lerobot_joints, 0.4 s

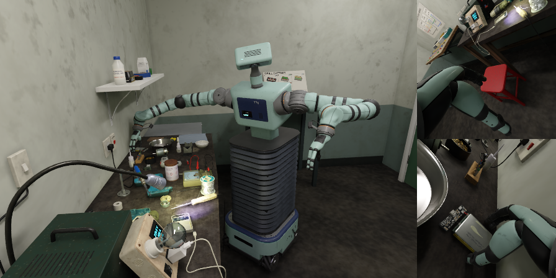R joints 39 83 -40 52 147 -61 -48, 523 -609 762, 1 0 -100, 91 41 1, 63, tips 13 1 104, 18 77 105, 4 77 105. L joints -37 75 51 133 93 -71 45, 368 439 880, 0 0 -100, -100 0 0, 81, tips 13 10 103, 18 -89 104, 3 -90 105. Torso joints 149. Base. Camera 1305 747 1303, -69 -65 -32, -67 74 -5
{"right_j1.pos": 39.3, "right_j2.pos": 83.3, "right_j3.pos": -39.9, "right_j4.pos": 52.3, "right_j5.pos": 147.3, "right_j6.pos": -60.7, "right_j7.pos": -48.4, "right_grip.pos": 78, "right_thumb_x.pos": 12.7, "right_thumb_y.pos": 1.4, "right_thumb_z.pos": 104.1, "right_index_x.pos": 17.7, "right_index_y.pos": 76.8, "right_index_z.pos": 104.8, "right_middle_x.pos": 3.5, "right_middle_y.pos": 77.0, "right_middle_z.pos": 105.2, "left_j1.pos": -37.1, "left_j2.pos": 74.6, "left_j3.pos": 51.4, "left_j4.pos": 132.7, "left_j5.pos": 93.0, "left_j6.pos": -70.9, "left_j7.pos": 44.6, "left_grip.pos": 100, "left_thumb_x.pos": 12.7, "left_thumb_y.pos": 10.3, "left_thumb_z.pos": 103.3, "left_index_x.pos": 17.8, "left_index_y.pos": -89.0, "left_index_z.pos": 104.3, "left_middle_x.pos": 3.5, "left_middle_y.pos": -89.5, "left_middle_z.pos": 105.3, "t1.pos": 149.4, "forward.pos": 0.0, "left.pos": 0.0, "turn_left.pos": 0.0}

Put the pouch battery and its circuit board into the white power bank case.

{"right_j1.pos": 38.7, "right_j2.pos": 83.5, "right_j3.pos": -39.7, "right_j4.pos": 52.6, "right_j5.pos": 147.5, "right_j6.pos": -60.5, "right_j7.pos": -48.6, "right_grip.pos": 43, "right_thumb_x.pos": 13.7, "right_thumb_y.pos": 22.7, "right_thumb_z.pos": 103.3, "right_index_x.pos": 17.7, "right_index_y.pos": 60.7, "right_index_z.pos": 105.1, "right_middle_x.pos": 3.6, "right_middle_y.pos": 67.1, "right_middle_z.pos": 105.1, "left_j1.pos": -37.1, "left_j2.pos": 74.7, "left_j3.pos": 51.4, "left_j4.pos": 132.7, "left_j5.pos": 93.0, "left_j6.pos": -70.9, "left_j7.pos": 44.7, "left_grip.pos": 100, "left_thumb_x.pos": 12.7, "left_thumb_y.pos": 10.3, "left_thumb_z.pos": 103.3, "left_index_x.pos": 17.8, "left_index_y.pos": -89.0, "left_index_z.pos": 104.3, "left_middle_x.pos": 3.5, "left_middle_y.pos": -89.5, "left_middle_z.pos": 105.3, "t1.pos": 149.3, "forward.pos": 0.0, "left.pos": 0.0, "turn_left.pos": 0.0}
